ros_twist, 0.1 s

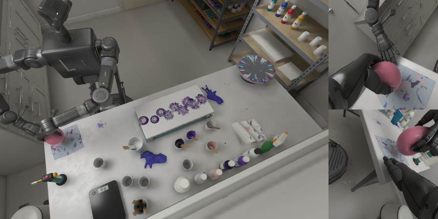R 338 -366 -14, 3 2 -100, 51 86 4, 29, tips 56 104 74, 26 143 97, 4 153 102, -17 145 98, -40 123 85. L 421 -233 104, 0 0 -100, 23 97 0, 73, tips 16 -1 124, 21 -88 126, 4 -89 125, -12 -86 122, -28 -85 109. Base. Camera 890 395 1097, -46 9 -89, 19 98 0

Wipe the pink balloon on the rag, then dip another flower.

right_twist: {linear: {x: 0.000, y: 0.000, z: 0.000}, angular: {x: 0.00, y: 0.00, z: 0.00}}
right_gripper: {position: 0.014}
right_thumb: {thumb_x: 0.000, thumb_y: 0.000, thumb_z: 0.000}
right_index: {index_x: 0.000, index_y: 0.000, index_z: 0.000}
right_middle: {middle_x: 0.000, middle_y: 0.000, middle_z: 0.000}
right_ring: {ring_x: 0.000, ring_y: 0.000, ring_z: 0.000}
right_little: {little_x: 0.000, little_y: 0.000, little_z: 0.000}
left_twist: {linear: {x: 0.000, y: 0.000, z: 0.000}, angular: {x: 0.00, y: 0.00, z: 0.00}}
left_gripper: {position: 0.058}
left_thumb: {thumb_x: 0.000, thumb_y: 0.000, thumb_z: 0.000}
left_index: {index_x: 0.000, index_y: 0.000, index_z: 0.000}
left_middle: {middle_x: 0.000, middle_y: 0.000, middle_z: 0.000}
left_ring: {ring_x: 0.000, ring_y: 0.000, ring_z: 0.000}
left_little: {little_x: 0.000, little_y: 0.000, little_z: 0.000}
cmd_vel: {linear: {x: 0.000, y: 0.000}, angular: {z: 0.00}}
